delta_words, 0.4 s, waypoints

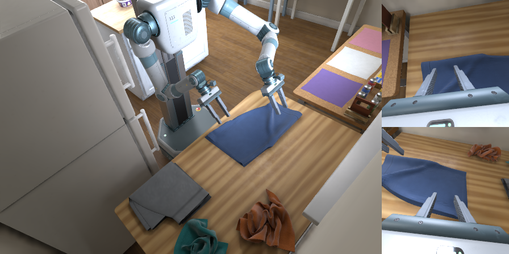R 55 999 881, 48 72 -51, -72 0 -69, 56. L 368 1000 915, 37 85 -38, -72 0 -69, 55. Base. Camera 1882, -9 76 64, 99 12 0

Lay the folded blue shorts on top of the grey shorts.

R right 67 down 14 away 34 tipaway 2 tipleft 2 open 9 L left 35 down 12 near 91 tipaway 9 tipleft 8 open 8 B500500500
